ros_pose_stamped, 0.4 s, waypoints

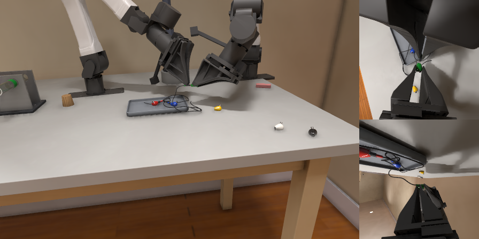R 271 -18 866, 73 45 -51, -62 76 -21, 5. L 296 9 867, -4 -57 -82, -68 62 -40, 15. Camera 945 -182 1047, -90 19 -40, 22 97 -4
right_pose: {position: {x: 0.2713, y: -0.0180, z: 0.8657}, orientation: {x: -0.339, y: 0.800, z: 0.075, w: 0.490}}
right_gripper: {position: 0.0050}
left_pose: {position: {x: 0.2960, y: 0.0093, z: 0.8669}, orientation: {x: 0.344, y: -0.890, z: 0.272, w: 0.126}}
left_gripper: {position: 0.0154}

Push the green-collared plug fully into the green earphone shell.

right_pose: {position: {x: 0.2708, y: -0.0172, z: 0.8656}, orientation: {x: -0.339, y: 0.800, z: 0.075, w: 0.490}}
right_gripper: {position: 0.0000}
left_pose: {position: {x: 0.2944, y: 0.0078, z: 0.8671}, orientation: {x: 0.343, y: -0.890, z: 0.272, w: 0.127}}
left_gripper: {position: 0.0057}
